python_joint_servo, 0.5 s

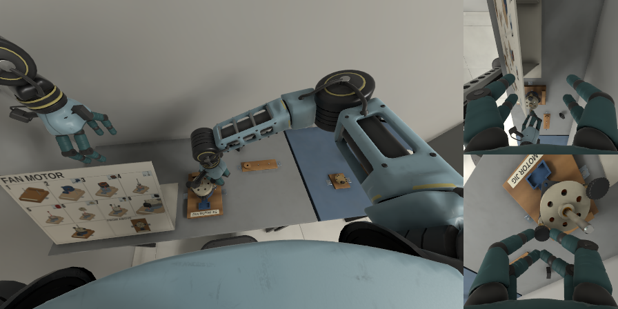R joints 91 11 -111 103 -98 73 -135, 373 15 920, 7 -5 -100, 65 76 0, 19, tips 18 -16 131, 19 20 131, -19 5 127, -19 -7 127. L joints 119 72 -108 114 -78 95 39, 420 312 1115, 0 0 -100, 100 -3 0, 77, tips 18 47 131, 19 -47 131, -19 -47 131, -19 46 131. Torso joints 767. Base. Head -8 57. Camera 123 -8 1453, 53 -8 -84, -14 -99 0
right.servo_j([1.582, 0.183, -1.934, 1.804, -1.715, 1.275, -2.350])
right.gripper.move(0.019)
right.move_thumb(0.018, -0.016, 0.131)
right.move_index(0.019, 0.020, 0.131)
right.move_middle(-0.019, 0.005, 0.127)
right.move_ring(-0.019, -0.007, 0.127)
left.servo_j([2.080, 1.257, -1.884, 1.988, -1.363, 1.665, 0.688])
left.gripper.move(0.077)
left.move_thumb(0.018, 0.047, 0.131)
left.move_index(0.019, -0.047, 0.131)
left.move_middle(-0.019, -0.047, 0.131)
left.move_ring(-0.019, 0.046, 0.131)
torso.move(0.767)
base.move(0.000, 0.000, 0.000)
head.move(-0.139, 0.998)

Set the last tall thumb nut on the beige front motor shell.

right.servo_j([1.563, 0.179, -1.951, 1.797, -1.742, 1.257, -2.324])
right.gripper.move(0.004)
right.move_thumb(0.018, -0.005, 0.127)
right.move_index(0.019, 0.001, 0.124)
right.move_middle(-0.019, 0.001, 0.125)
right.move_ring(-0.019, -0.003, 0.125)
left.servo_j([2.080, 1.257, -1.883, 1.989, -1.362, 1.666, 0.689])
left.move_index(0.019, -0.046, 0.131)
left.move_middle(-0.019, -0.046, 0.131)
